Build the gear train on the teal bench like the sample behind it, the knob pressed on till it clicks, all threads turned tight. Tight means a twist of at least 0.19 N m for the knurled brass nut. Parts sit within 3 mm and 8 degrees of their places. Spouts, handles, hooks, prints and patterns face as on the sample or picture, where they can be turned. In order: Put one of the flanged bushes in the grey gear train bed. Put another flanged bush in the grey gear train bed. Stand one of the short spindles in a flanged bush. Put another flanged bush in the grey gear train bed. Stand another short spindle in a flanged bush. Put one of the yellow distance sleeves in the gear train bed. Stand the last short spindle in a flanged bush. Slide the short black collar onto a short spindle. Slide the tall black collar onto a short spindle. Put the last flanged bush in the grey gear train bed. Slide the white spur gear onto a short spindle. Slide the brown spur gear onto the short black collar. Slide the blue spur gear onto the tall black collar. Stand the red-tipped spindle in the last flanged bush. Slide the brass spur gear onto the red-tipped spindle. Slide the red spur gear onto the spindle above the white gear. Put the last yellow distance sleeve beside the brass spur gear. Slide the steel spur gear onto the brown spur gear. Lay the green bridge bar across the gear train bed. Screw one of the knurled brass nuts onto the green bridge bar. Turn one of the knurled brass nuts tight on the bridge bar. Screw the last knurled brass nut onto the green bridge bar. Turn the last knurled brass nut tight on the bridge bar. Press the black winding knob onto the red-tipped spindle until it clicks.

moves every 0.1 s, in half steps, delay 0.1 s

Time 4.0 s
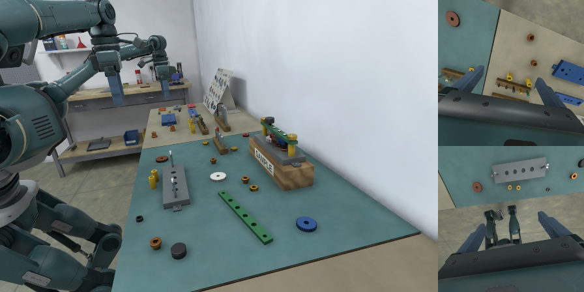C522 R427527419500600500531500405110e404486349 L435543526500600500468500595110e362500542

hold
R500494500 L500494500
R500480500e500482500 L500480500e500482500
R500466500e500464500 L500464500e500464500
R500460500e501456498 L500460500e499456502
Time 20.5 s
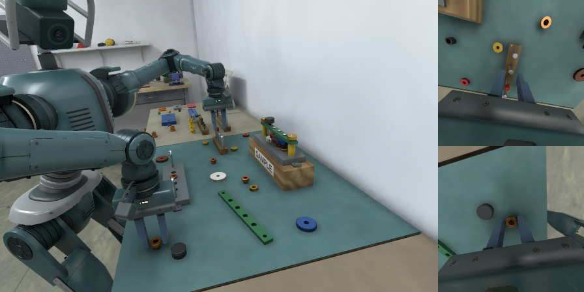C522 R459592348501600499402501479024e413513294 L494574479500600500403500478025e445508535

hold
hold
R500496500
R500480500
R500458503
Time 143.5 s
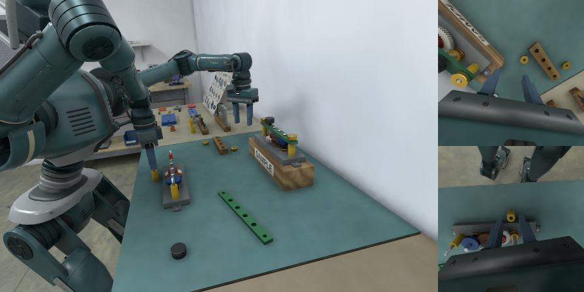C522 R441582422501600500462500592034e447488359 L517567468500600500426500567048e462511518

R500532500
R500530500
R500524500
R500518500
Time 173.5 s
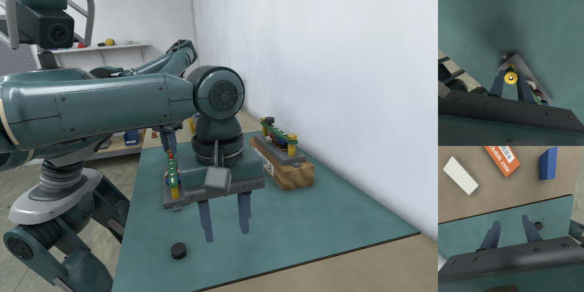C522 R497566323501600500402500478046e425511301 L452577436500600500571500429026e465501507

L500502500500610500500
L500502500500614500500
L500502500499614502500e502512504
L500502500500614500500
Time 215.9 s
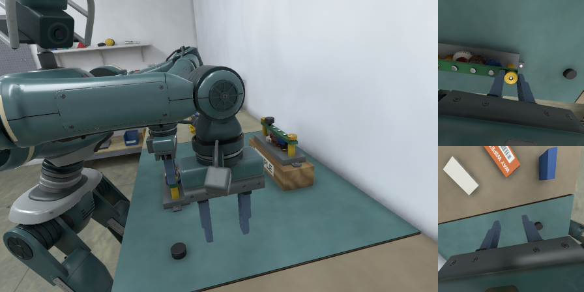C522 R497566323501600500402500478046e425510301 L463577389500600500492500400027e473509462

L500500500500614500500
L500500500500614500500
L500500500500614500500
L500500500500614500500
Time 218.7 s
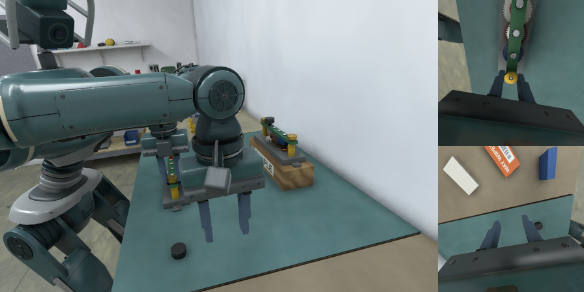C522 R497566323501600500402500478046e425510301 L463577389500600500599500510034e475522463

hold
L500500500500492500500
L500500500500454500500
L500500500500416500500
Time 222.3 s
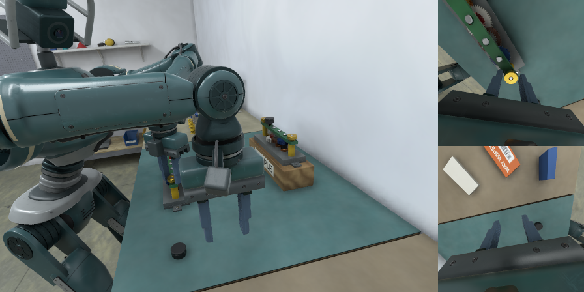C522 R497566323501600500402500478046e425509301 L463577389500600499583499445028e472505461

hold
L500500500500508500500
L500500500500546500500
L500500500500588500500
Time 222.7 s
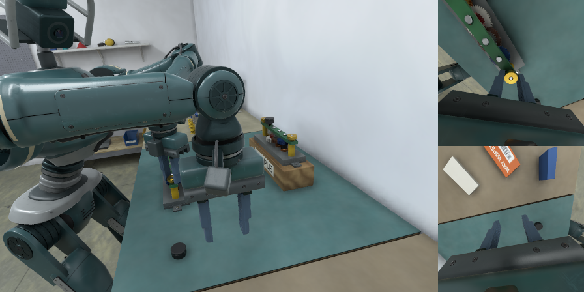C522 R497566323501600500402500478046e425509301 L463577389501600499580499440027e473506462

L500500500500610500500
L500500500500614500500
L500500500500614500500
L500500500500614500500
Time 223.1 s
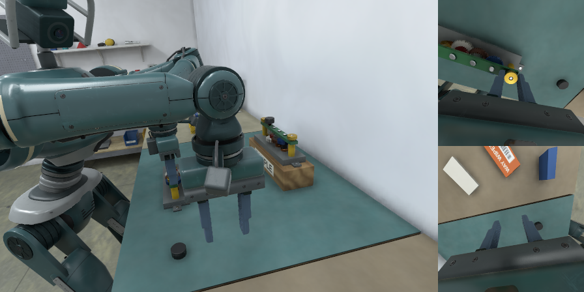C522 R497566323501600500402500478046e425509301 L463577389500600499514499401027e474510462

L500500500500614500500e501508498
L500500500500612500500
L500500500500614500500
L500500500501612498500
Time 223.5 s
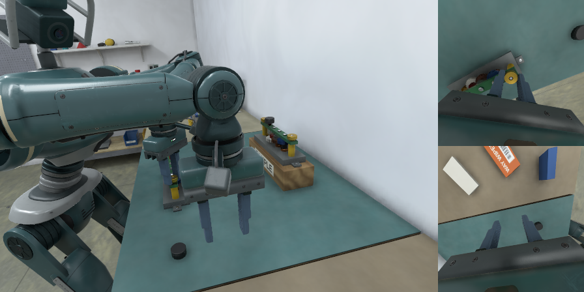C522 R497566323501600500402500478046e425510301 L463577389500600499436499423027e474512462

L500500500501614498500
L500500500500614500500
L500500500500614500500
L500498500500614500500
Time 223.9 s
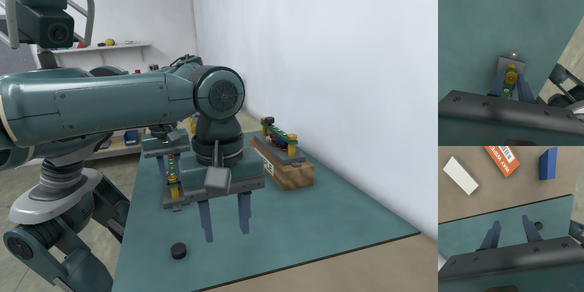C522 R497566323501600500402500478046e425510301 L463577389500600500400500496027e475515463

L500498500500612500500
L500498500500614500500
L500498500500614500500
L500498500500614500500
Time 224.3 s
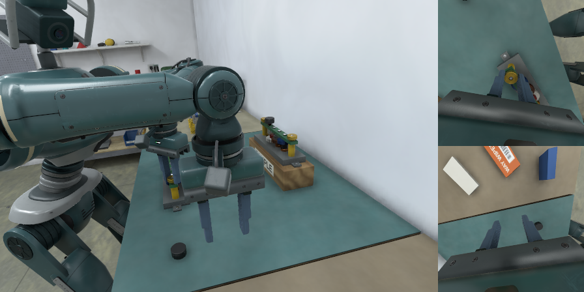C522 R497566323501600500402500478046e425510301 L463577389500600500430500571027e475518463

L500498500500614500500
L500498500500614500500
L500498500500612500500e500502500
L500498500500614500500
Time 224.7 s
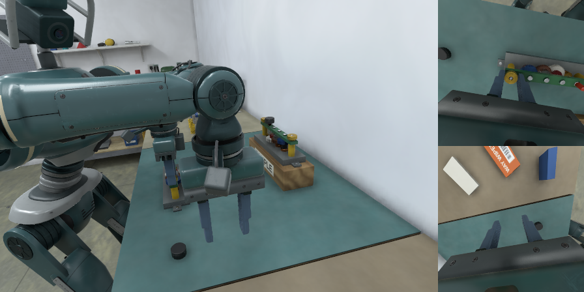C522 R497566323501600500402500478046e425510301 L463578389500600500505500600027e475520463

L500498500500614500500
L500498500500612500500
L500498500500612500500
L500498500500608500500
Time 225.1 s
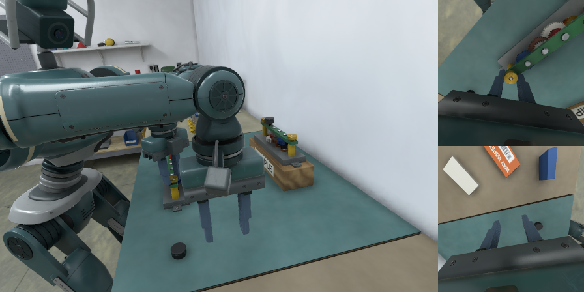C522 R497566323501600500402500478046e425510301 L463578389500600500578500563027e475521463

L500498500500586500500
L500498500500558500500
L500498500500530500500
hold
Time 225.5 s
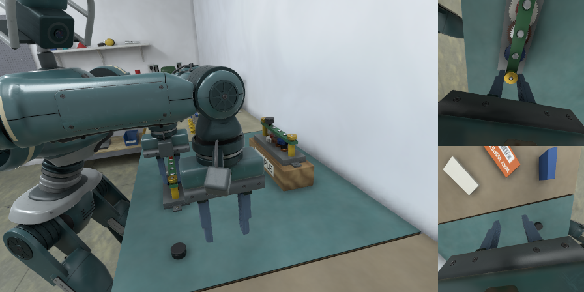C522 R497566323501600500402500478046e425510301 L463578389500600500599500513027e476522463

hold
hold
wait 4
L500496500500500500510
L500496500500500500508
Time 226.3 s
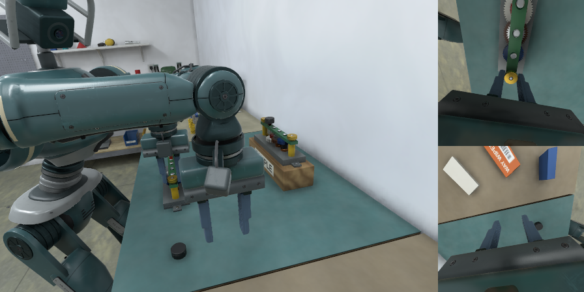C522 R497566323501600500402500478046e425510301 L463578389500600500599500511027e475522463

L500498500
hold
L500502500500474500500
L500500500500430500500
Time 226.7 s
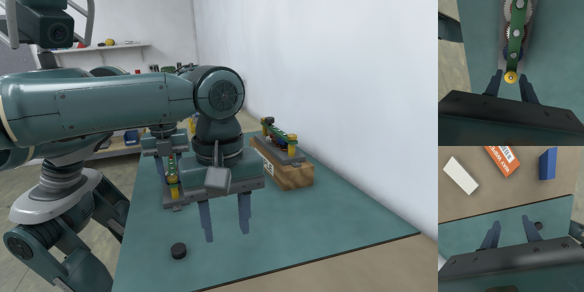C522 R497566323501600500402500478046e425510301 L463577389500600500599500513037e475522463

L500500500500400500500
L500500500500390500500e498486499
L500500500500386500500
L500500500500386500500
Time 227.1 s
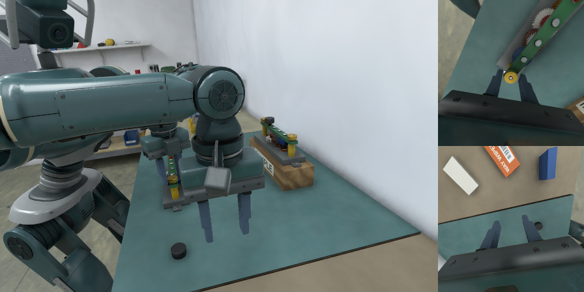C522 R497566323500600499402500478046e425510301 L463577389500600500566500575035e475519463

L500500500499388502500
L500500500500386500500
L500500500500386500500
L498500499500388500500
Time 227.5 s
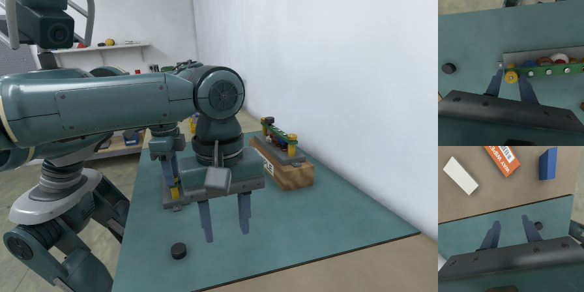C522 R497566323501600500402500478046e425510301 L463577389500600500488500599035e475518463

L500500500500388500500
L500500500500388500500
L500500500500388500500
L500500500500388500500
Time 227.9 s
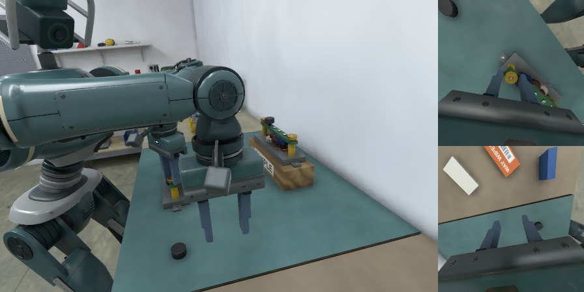C522 R497566323501600500402500478046e425510301 L463577389500600500419500559035e475517463

L500500500500386500500
L500500500500388500500
L500500500500388500500
L500500500500386500500e497482500
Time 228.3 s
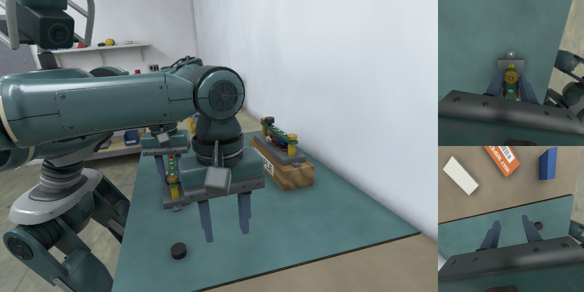C522 R497566323501600500402500478046e425510301 L463577389500600500402500480035e475515463

L500500500500388500500
L500500500500388500500
L500500500500386500500
L500500500500386500500
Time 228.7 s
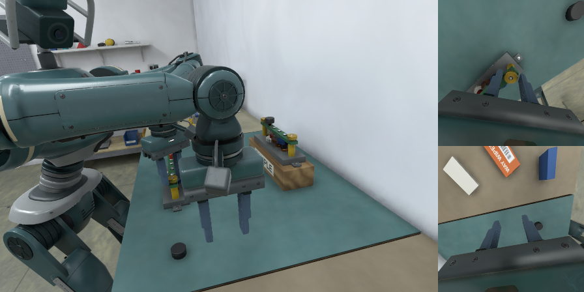C522 R497566323501600500402500478046e425510301 L463577389500600499448499414035e474511462

L500500500500410500500
L500500500500456500500
hold
hold
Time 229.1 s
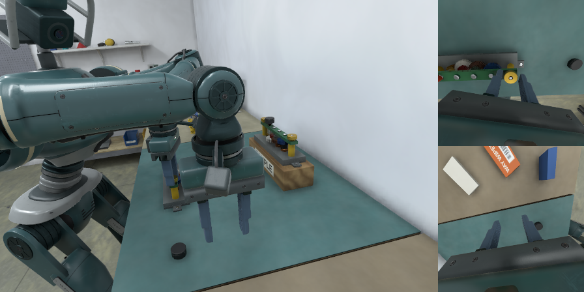C522 R497566323501600500402500478046e425510301 L463577389500600499497499400035e474510462

L500500500500500500488
hold
hold
L500500500
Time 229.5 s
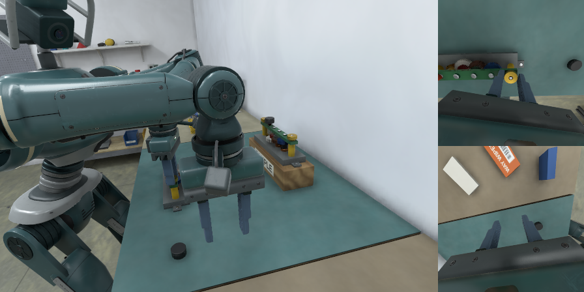C522 R497566323501600499402500478046e425510301 L463577389500600499497499400027e474510462

L500500500500524500500
L500500500500570500495
L500500500500602500500
L500500500500612500500
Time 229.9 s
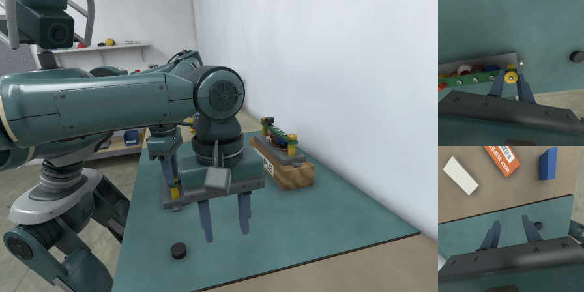C522 R497566323501600500402500478046e425510301 L463577389500600499465500406027e474512462

L500500500500614500500
L500500500500612500500
L500500500500612500500
L500500500500614500500
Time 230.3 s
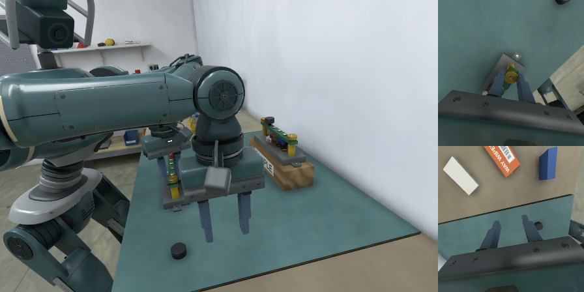C522 R497566323501600500402500478046e425510301 L463577389500600500407500463027e475515463

L500500500500614500500e500502500
L500500500500612500500
L500500500500614500500
L500500500498612499500
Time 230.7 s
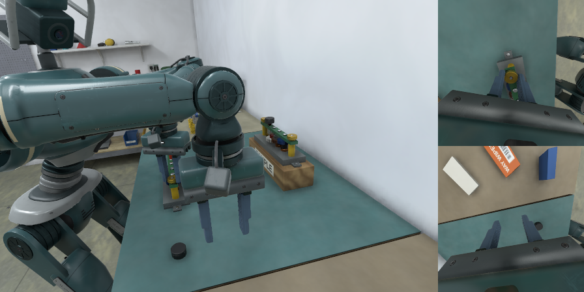C522 R497566323501600500402500479046e425510301 L463577389500600500410500544027e475516463

L500500500498612499500
L500500500500614500500
L500500500500614500500
L500500500500614500500
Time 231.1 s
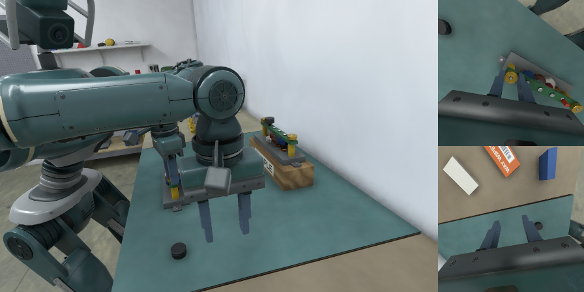C522 R497566323501600500402500478046e425510301 L463577389500600500472500596027e475519463

L500500500500614500500
L500500500500614500500
L500500500500614500500
L500500500500614500500
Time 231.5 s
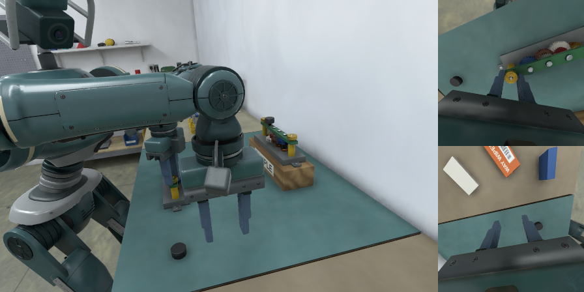C522 R497566323501600500402500478046e425510301 L463577389500600500552500586027e475521463

L500500500500490500500
hold
hold
hold
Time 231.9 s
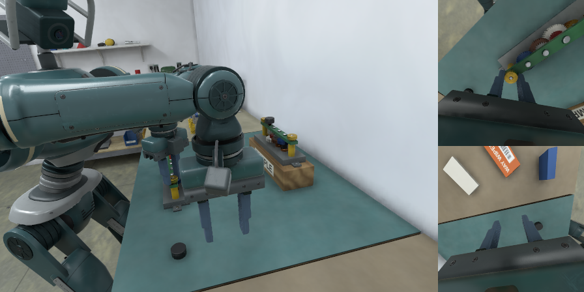C522 R497566323501600500402500478046e425510301 L463577389500600500556500583027e475521463

hold
L500500500500506500490
L500500500500512500500
L500500500500514500500
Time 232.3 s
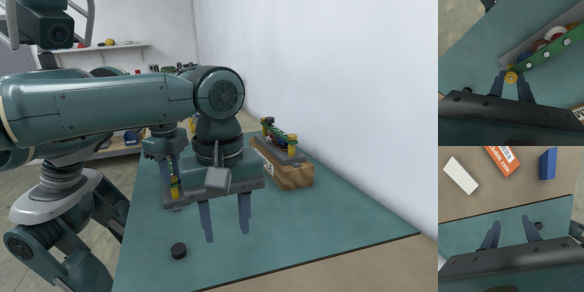C522 R497566323501600500402500478046e425510301 L463577389500600500559500581026e475521463

L500500500500514500500
L500500500500510500500
hold
hold
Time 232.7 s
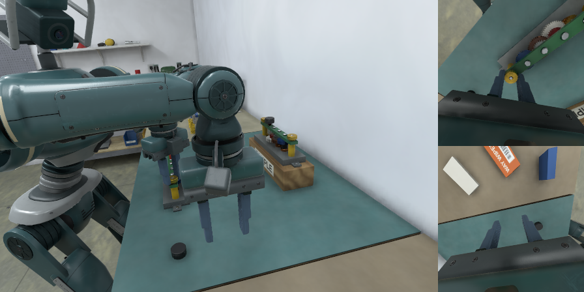C522 R497566323501600500402500478046e425510301 L463577389500600500565500576026e475521463

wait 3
L500502500
hold
hold
L500502500500504500500
L500502500500510500500
L500502500500512500500
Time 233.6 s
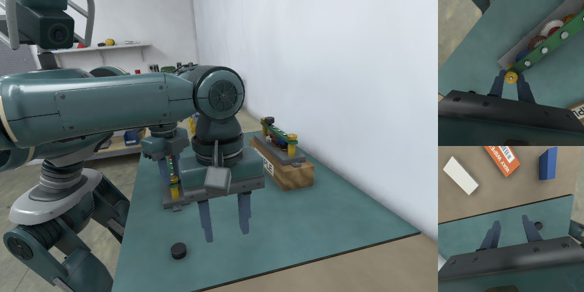C522 R497566323501600500402500478046e425510301 L463577389500600500567500574026e475521463

L500502500500512500500
hold
hold
L500502500500502500510
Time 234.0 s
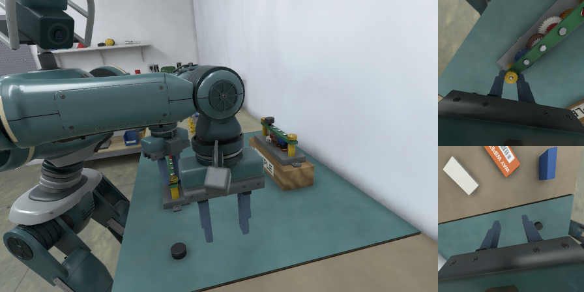C522 R497566323501600500402500478046e425510301 L463577389500600500570500571026e475521463

hold
hold
hold
R499502502 L500498500
R486508511 L503484503500494500500
